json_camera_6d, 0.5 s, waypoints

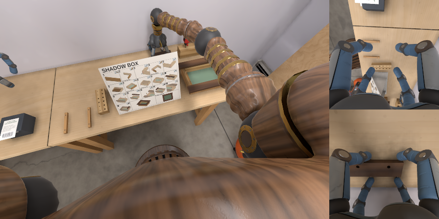R -50 -452 1005, -2 38 93, -87 -45 17, 95, tips 0 -57 179, 56 0 179, 0 57 179, -57 0 179. L -686 -126 517, 0 42 91, -89 -41 19, 86, tips 0 53 179, 53 0 178, 0 -53 179, -53 0 179. Base. Camera 743, 0 -42 -91
{"right": {"position": [-0.050, -0.452, 1.005], "rotation": [-0.485, 0.806, -0.338, -0.874, -0.454, 0.171], "gripper": 0.095, "thumb": [0.000, -0.057, 0.179], "index": [0.056, 0.000, 0.179], "middle": [0.000, 0.057, 0.179], "ring": [-0.057, 0.000, 0.179]}, "left": {"position": [-0.686, -0.126, 0.517], "rotation": [-0.448, 0.811, -0.376, -0.894, -0.408, 0.187], "gripper": 0.086, "thumb": [0.000, 0.053, 0.179], "index": [0.053, 0.000, 0.178], "middle": [0.000, -0.053, 0.179], "ring": [-0.053, 0.000, 0.179]}, "base": [0.000, 0.000, 0.000]}

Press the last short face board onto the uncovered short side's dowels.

{"right": {"position": [-0.049, -0.451, 1.006], "rotation": [-0.485, 0.807, -0.336, -0.874, -0.455, 0.170], "gripper": 0.083, "thumb": [0.000, -0.051, 0.179], "index": [0.052, 0.000, 0.178], "middle": [0.000, 0.051, 0.179], "ring": [-0.051, 0.000, 0.179]}, "left": {"position": [-0.686, -0.126, 0.517], "rotation": [-0.448, 0.811, -0.377, -0.894, -0.408, 0.186], "gripper": 0.087, "thumb": [0.000, 0.053, 0.179], "index": [0.053, 0.000, 0.178], "middle": [0.000, -0.053, 0.179], "ring": [-0.053, 0.000, 0.179]}, "base": [0.000, 0.000, 0.000]}
